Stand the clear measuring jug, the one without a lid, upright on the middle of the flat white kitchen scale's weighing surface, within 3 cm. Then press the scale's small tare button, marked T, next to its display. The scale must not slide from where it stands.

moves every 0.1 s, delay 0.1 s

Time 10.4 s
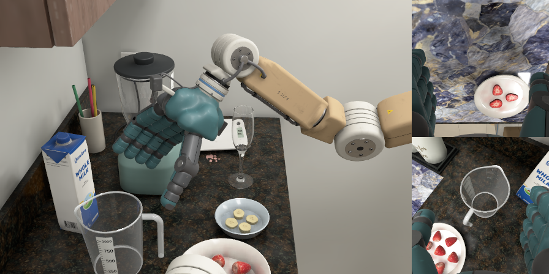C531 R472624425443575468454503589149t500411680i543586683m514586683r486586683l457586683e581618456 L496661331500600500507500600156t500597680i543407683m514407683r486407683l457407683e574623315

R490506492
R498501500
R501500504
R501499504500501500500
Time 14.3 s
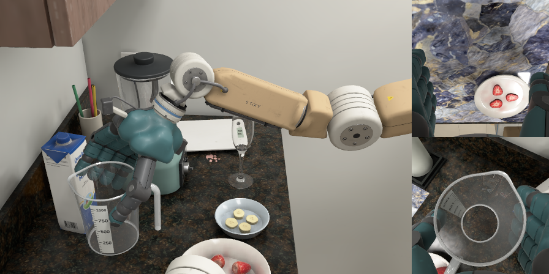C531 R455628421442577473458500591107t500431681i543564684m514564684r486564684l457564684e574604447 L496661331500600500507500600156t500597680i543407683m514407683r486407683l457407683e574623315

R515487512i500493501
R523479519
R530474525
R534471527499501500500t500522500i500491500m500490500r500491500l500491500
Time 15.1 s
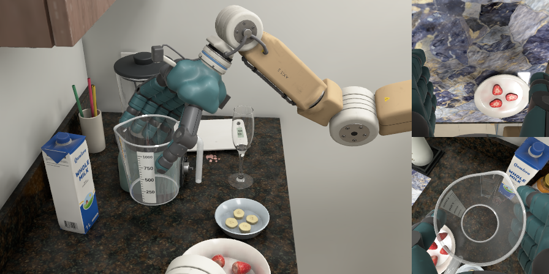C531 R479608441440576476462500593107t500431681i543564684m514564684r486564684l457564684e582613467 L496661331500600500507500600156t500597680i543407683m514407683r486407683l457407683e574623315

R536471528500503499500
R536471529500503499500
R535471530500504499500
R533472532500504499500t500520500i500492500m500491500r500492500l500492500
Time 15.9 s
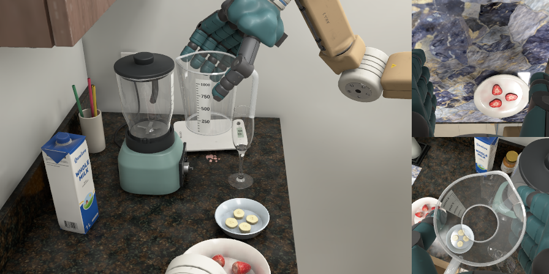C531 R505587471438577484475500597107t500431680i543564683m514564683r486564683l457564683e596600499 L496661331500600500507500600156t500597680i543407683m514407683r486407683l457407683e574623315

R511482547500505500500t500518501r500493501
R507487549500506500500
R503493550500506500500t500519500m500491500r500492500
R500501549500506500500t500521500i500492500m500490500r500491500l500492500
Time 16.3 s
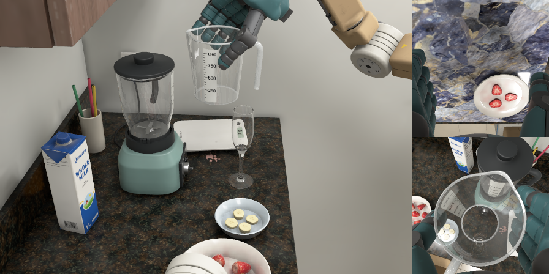C531 R508582493437577488482500598107t500431680i543565684m514565684r486565684l457564684e606592510 L496661331500600500507500600156t500597680i543407683m514407683r486407683l457407683e574623315

R498508549501506500500
R497515546501506500500
R496521543501506501500
R495527540501505501500
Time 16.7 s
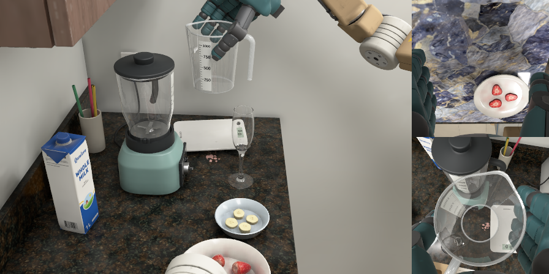C531 R505589515436577494491501600107t500432680i543564684m514564684r486564684l457564684e612591514 L496661331500600500507500600156t500597680i543407683m514407683r486407683l457407683e574623315

R495530538501505501500t500519500m500491500
R495534535501505500500
R495537532501505500500
R495539529501505500500t500518501r500493501
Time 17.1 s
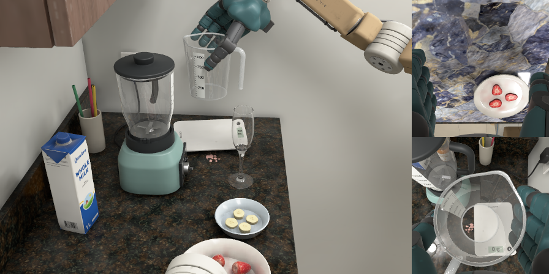C531 R502604532436577498497500600107t500431680i543564684m514564684r486564684l457564684e615595515 L496661331500600500507500600156t500597680i543407683m514407683r486407683l457407683e574623315

R496541526501505501500
R496541522i500494501m500492501l500494501
R497541517500502500500t500517501
R499533509
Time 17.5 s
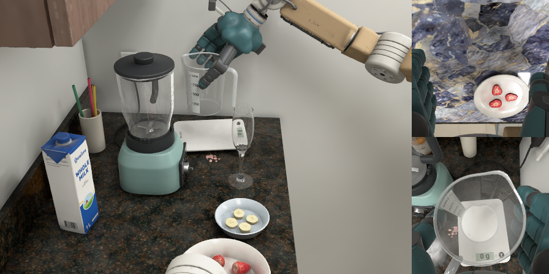C531 R499623543436577501502501600108t500431680i543564684m514564684r486564684l457564684e615601514 L496661331500600500507500600156t500597680i543407683m514407683r486407683l457407683e574623315

R500523502501501500500t500519501i500493500l500493500
R501510499t500521500i500492500m500491500r500491500l500492500
Rm500490500
hold
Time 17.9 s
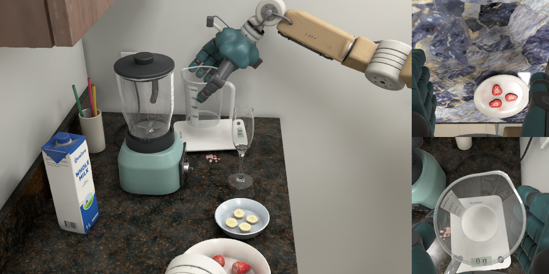C531 R499630544436577502502500600107t500431680i543564684m514564684r486564684l457564684e616604513 L496661331500600500507500600156t500597680i543407683m514407683r486407683l457407683e574623314

Rm500491500
R502499498
R503507496t500519500m500492500r500492500l500493500
R503516495
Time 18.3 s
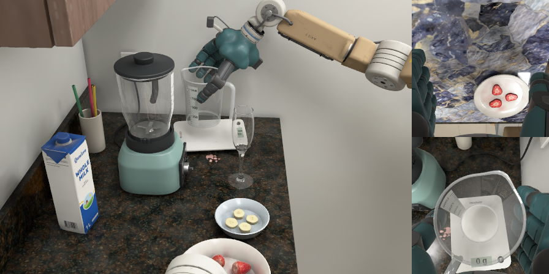C531 R499632544436577502502500600107t500431680i543564684m514564684r486564684l457564684e616605513 L496661331500600500507500600156t500597680i543407683m514407683r486407683l457407683e574623315

R503520496500500501500
R502518498t500518501i500493500r500493500
R502513498t500517501l500494500
R502509498i500494500m500493500
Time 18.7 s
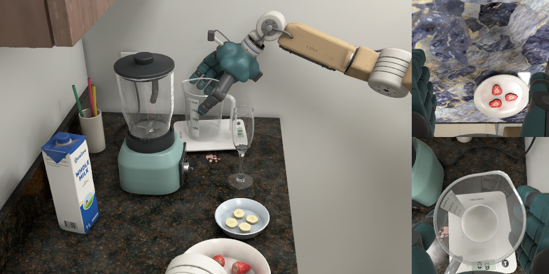C531 R499641543436576501502500600107t500431680i543564684m514564684r486564684l457564684e618610512 L496661331500600500507500600156t500597680i543407683m514407683r486407683l457407683e574623315

R502503498t500516501
hold
hold
hold
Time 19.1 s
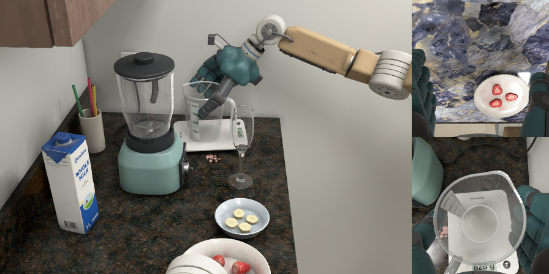C531 R499641543435576502502500600108t500431680i543564683m514564683r486564683l457564683e618611512 L497661331500600500507500600156t500597680i543407683m514407683r486407683l457407683e574623315

Rt500511501i500496500m500495500r500495500l500496500
Rt500504500i500499500m500498500r500498500l500499500
Rt500499500i500501500m500501500r500501500l500501500
Rt500499500i500501500m500501500r500501500l500501500
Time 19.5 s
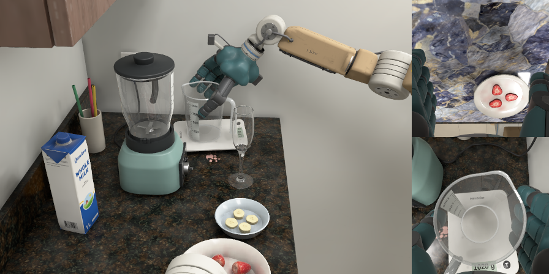C531 R499642543436576501502500600109t500430680i543565683m514565683r486565683l457565683e618610512 L496661331500600500507500600156t500597680i543407683m514407683r486407683l457407683e574623315

Rt500498500i500502500m500502500r500502500l500502500
Rt500498500i500503500m500503500r500503500l500503500
Rt500495500i500506500m500507500r500506500l500506500
Rt500488500i500511500m500512500r500511500l500511500
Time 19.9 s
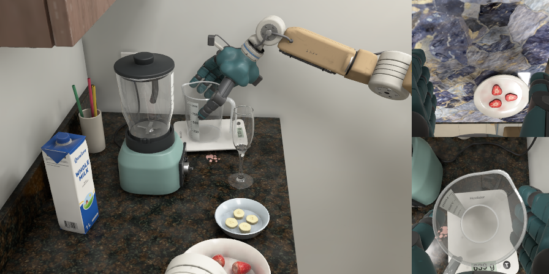C531 R499642543436577501502500600115t500428680i543568683m514568683r486568683l457568683e618611512 L496661332500600500507500600156t500597680i543407683m514407683r486407683l457407683e574623315

Rt500489500i500511500m500511500r500511500l500511500
Rt500492500
hold
Rt500499500
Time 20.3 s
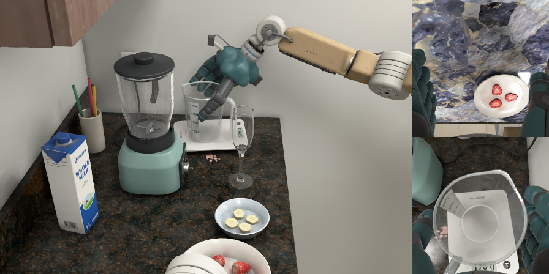C531 R499642543436576502502500600134t500418680i543578683m514578683r486578683l457578683e618611512 L496661331500600500507500600156t500597680i543407683m514407683r486407683l457407683e574623315

R503497499t500498500i500502500m500502500r500502500l500502500
R509494502t500496500i500504500m500504500r500504500l500504500
R515492505
R520491504498504503500
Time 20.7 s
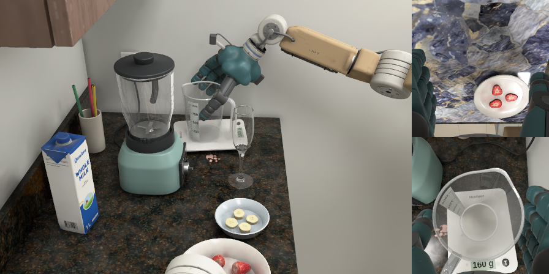C531 R502641544436577502503500600141t500415680i543582683m514582683r486582683l457582683e621610514 L496661331500600500507500600156t500597680i543407683m514407683r486407683l457407683e574623315

R522491499495507506500
R523493496494509507500
R522495494494510508500t500501500i500499500m500499500r500499500l500499500
R518497494495508507500
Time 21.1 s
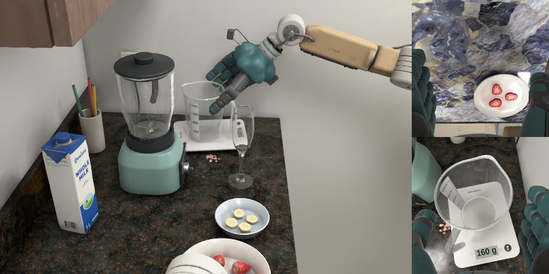C531 R511638544429570505516509598143t500414680i543583683m514583683r486583683l457583683e638610521 L497661331500600500507500600156t500597680i543407683m514407683r486407683l457407683e574623315

R514497495496505505500
R508497497498503503500
hold
hold
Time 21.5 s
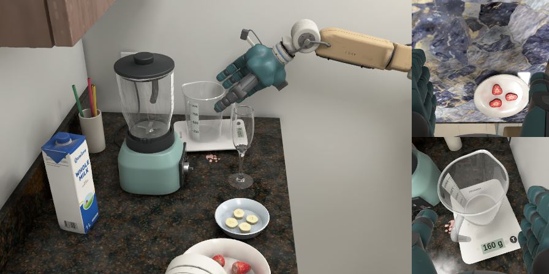C531 R514638543426566507521513597141t500415680i543582683m514582683r486582683l457582683e645608523 L496661331500600500507500600156t500597680i543407683m514407683r486407683l457407683e573623315

hold
hold
hold
R503497498
R504496498
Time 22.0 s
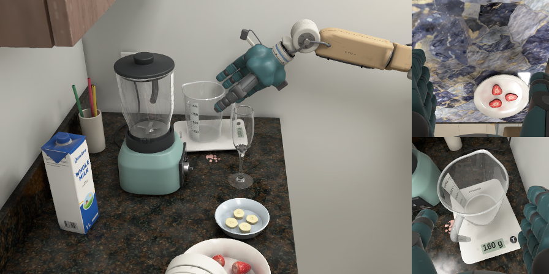C531 R514638542426567507521513597141t500415680i543582683m514582683r486582683l457582683e645608523 L496661331500600500507500600156t500597680i543407683m514407683r486407683l457407683e574623315

hold
hold
hold
R500504496
R499512493
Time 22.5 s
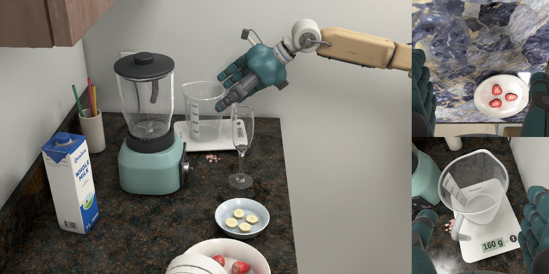C531 R515639542426567507521513597141t500415680i543582683m514582683r486582683l457582683e646609523 L497661331500600500507500600156t500597680i543407683m514407683r486407683l457407683e574623315

R499522492500499499500
R500527493
R501525495
R502518498
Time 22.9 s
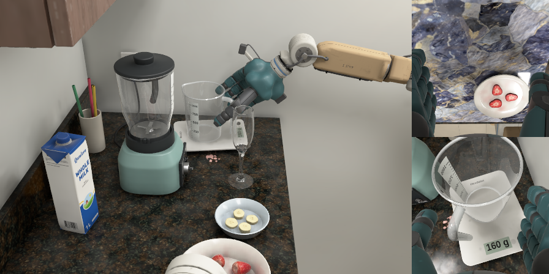C531 R514650539426567506520513597141t500415680i543582683m514582683r486582683l457582683e645616519 L496661331500600500507500600156t500597680i543407683m514407683r486407683l457407683e574623315

R502511499
R502507498
R502505499
R501504499
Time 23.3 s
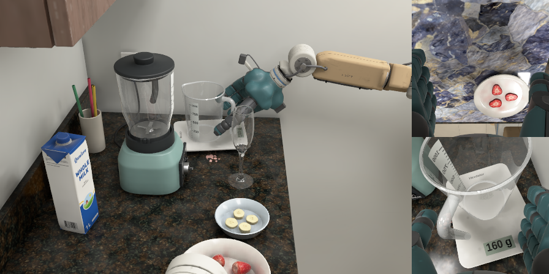C531 R514655539426567506520513597141t500415680i543582683m514582683r486582683l457582683e645619518 L497661331500600500507500600156t500597680i543407683m514407683r486407683l457407683e574623315

R501503499
hold
hold
R502494500
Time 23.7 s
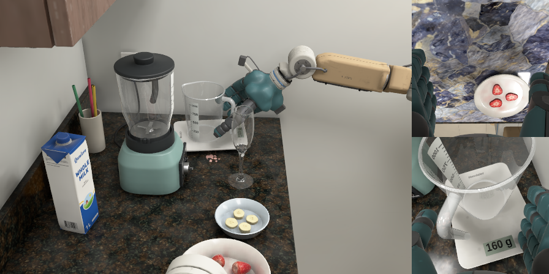C531 R514655539427568507520511597141t500415680i543582683m514582683r486582683l457582683e644620518 L497661331500600500507500600156t500597680i543407683m514407683r486407683l457407683e573623315

R504485500t500498500i500502500m500502500r500502500l500502500
R509474499500499500500t500492500i500508500m500508500r500508500l500508500
R515467497502498498500t500488500i500507501m500507501r500507501l500507501
R523467496503496495500
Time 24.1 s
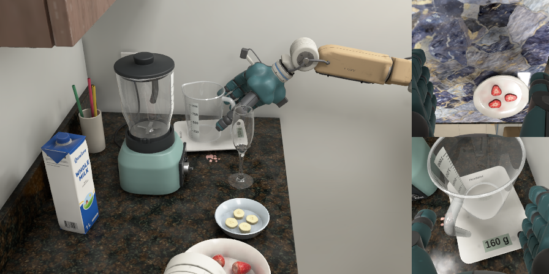C531 R517647539428569507519510598152t500410680i543588683m514588683r486588683l457588683e648612522 L496661332500600500507500600156t500597680i543407683m514407683r486407683l457407683e573623315

R530473496504494493500i500506500m500506500r500506500l500506500
R534481496505494493500
R535488496504494494500
R530493497503496495500
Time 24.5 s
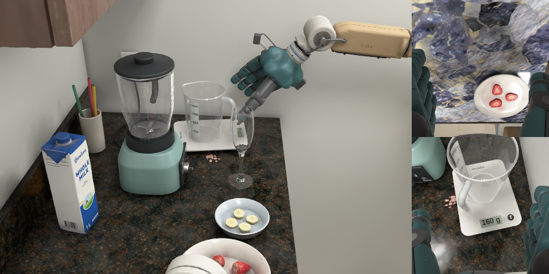C531 R530639538434575506511502599157t500403680i543593683m514593683r486593683l457593683e658594528 L497661331500600500507500600156t500597680i543407683m514407683r486407683l457407683e573623315

R522496498502497497500
R512497498
hold
R502497499500500499500
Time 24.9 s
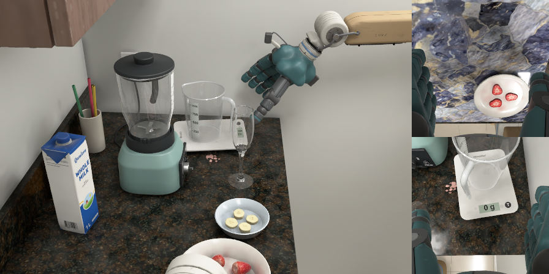C531 R536639537436576506509500600157t500403680i543594683m514594683r486594683l457594683e662586529 L496661331500600500507500600156t500597680i543407683m514407683r486407683l457407683e573623315

hold
hold
hold
hold
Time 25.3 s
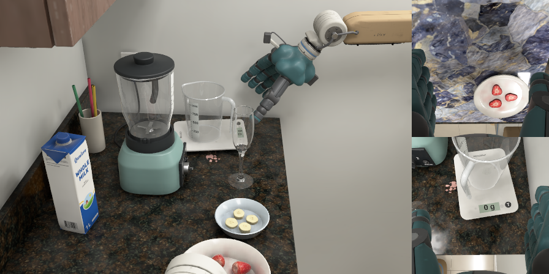C531 R536638537437577506509500600157t500403680i543594683m514594683r486594683l457594683e662586529 L496661331500600500507500600156t500597680i543407683m514407683r486407683l457407683e573623315

hold
hold
hold
hold
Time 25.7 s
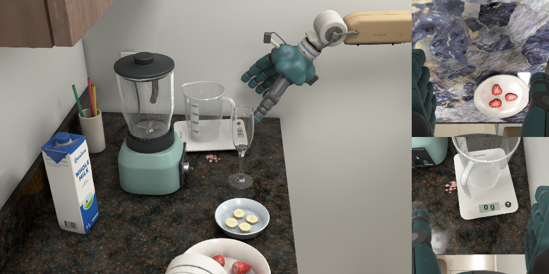C531 R536639537437577506509500600157t500403680i543594683m514594683r486594683l457594683e662586529 L496661331500600500507500600156t500597680i543407683m514407683r486407683l457407683e573623315

hold
hold
hold
hold
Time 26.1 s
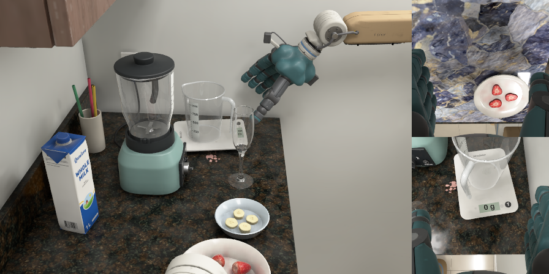C531 R536639537437577506509500600157t500403680i543594683m514594683r486594683l457594683e662586529 L496661331500600500507500600156t500597680i543407683m514407683r486407683l457407683e573623315

done
